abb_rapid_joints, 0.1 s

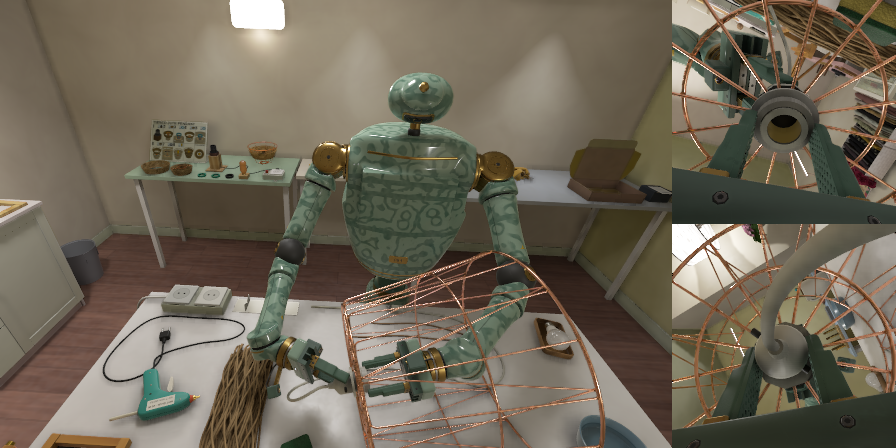R joints 34 19 -19 58 140 -76 31, 571 -129 164, 35 94 0, -26 9 -96, 38. L joints 51 14 -64 61 -53 39 -92, 562 -73 173, 27 -95 -15, 94 29 -20, 46. Torso joints 451. Base. Camera 988 -114 794, -86 -9 -51, -13 99 3
T_ROB_R: MoveAbsJ [33.6,19.3,-19.2,58.0,139.8,-76.0,30.9], vmax, fine, tool0;
T_ROB_R: g_MoveTo 38.4;
T_ROB_L: MoveAbsJ [51.3,14.0,-63.9,60.7,-53.1,38.9,-91.8], vmax, fine, tool0;
T_ROB_L: g_MoveTo 46.4;
Set_torso [450.9];
Set_base [0.0,0.0,0.0];

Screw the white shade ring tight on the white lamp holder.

T_ROB_R: MoveAbsJ [33.2,19.4,-19.1,58.7,139.3,-75.0,30.9], vmax, fine, tool0;
T_ROB_R: g_MoveTo 0.0;
T_ROB_L: MoveAbsJ [49.9,13.2,-60.8,61.2,-59.8,39.3,-115.4], vmax, fine, tool0;
T_ROB_L: g_MoveTo 44.5;
